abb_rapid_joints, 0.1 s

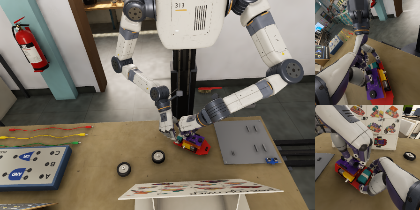R joints -15 24 -36 116 -14 -45 78, 380 -60 25, 16 51 -84, 96 -27 2, 34, tips 20 14 124, 16 83 125, 6 44 73, -10 40 65, -22 40 58. L joints 47 25 -77 93 80 -61 -53, 402 -22 68, 0 1 -100, 34 94 1, 5, tips 15 -33 124, 16 -60 126, 7 -45 69, -10 -42 61, -22 -41 55. Torso joints 838. Base. Camera 932 -108 771, -72 -5 -70, -1 100 -7
T_ROB_R: MoveAbsJ [-14.9,24.0,-36.0,115.6,-13.8,-45.1,77.6], vmax, fine, tool0;
T_ROB_R: g_MoveTo 33.8;
T_ROB_R: Set_thumb [19.9,14.3,123.8];
T_ROB_R: Set_index [16.4,82.5,125.1];
T_ROB_R: Set_middle [6.1,43.7,73.2];
T_ROB_R: Set_ring [-9.6,40.0,65.2];
T_ROB_R: Set_little [-21.6,39.7,58.5];
T_ROB_L: MoveAbsJ [47.2,24.9,-76.8,93.1,80.3,-61.4,-53.3], vmax, fine, tool0;
T_ROB_L: g_MoveTo 5.1;
T_ROB_L: Set_thumb [14.9,-32.7,124.2];
T_ROB_L: Set_index [15.8,-60.4,125.5];
T_ROB_L: Set_middle [6.7,-45.2,69.3];
T_ROB_L: Set_ring [-9.9,-42.2,61.0];
T_ROB_L: Set_little [-22.0,-40.8,55.1];
Set_torso [837.8];
Set_base [0.0,0.0,0.0];

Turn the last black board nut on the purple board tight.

T_ROB_R: MoveAbsJ [-14.8,23.8,-36.2,114.3,-13.8,-45.1,77.5], vmax, fine, tool0;
T_ROB_R: g_MoveTo 31.7;
T_ROB_R: Set_thumb [15.1,15.4,123.9];
T_ROB_R: Set_index [15.4,79.0,125.0];
T_ROB_R: Set_middle [6.1,43.7,72.5];
T_ROB_R: Set_ring [-9.6,40.0,65.3];
T_ROB_R: Set_little [-21.5,39.7,58.5];
T_ROB_L: MoveAbsJ [47.3,24.7,-76.8,92.7,80.5,-61.5,-53.5], vmax, fine, tool0;
T_ROB_L: g_MoveTo 0.0;
T_ROB_L: Set_thumb [12.5,-44.2,121.2];
T_ROB_L: Set_index [19.4,-49.9,122.0];
T_ROB_L: Set_middle [6.6,-45.2,68.6];
T_ROB_L: Set_ring [-9.9,-42.1,60.7];
T_ROB_L: Set_little [-21.7,-40.8,54.8];
Set_base [0.0,0.1,0.0];
